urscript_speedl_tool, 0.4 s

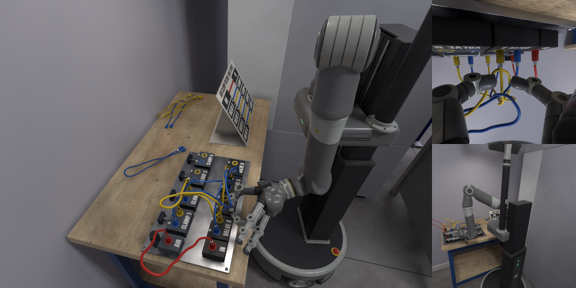R 34 647 419, -92 36 -17, 14 -11 -98, 21, tips 0 -24 159, 30 125 157, 0 21 160, -30 125 157. Base. Camera 747, -1 65 76, 100 2 0

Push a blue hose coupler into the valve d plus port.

speedl(in_tool([-0.012, 0.045, -0.185, 0.04, 0.01, -0.03]), a=5)
rq_move(222)
set_thumb([0.000, 0.000, 0.000])
set_index([0.000, 0.000, 0.000])
set_middle([0.000, 0.000, 0.000])
set_ring([0.000, 0.000, 0.000])
set_base([0.000, 0.000, 0.000])
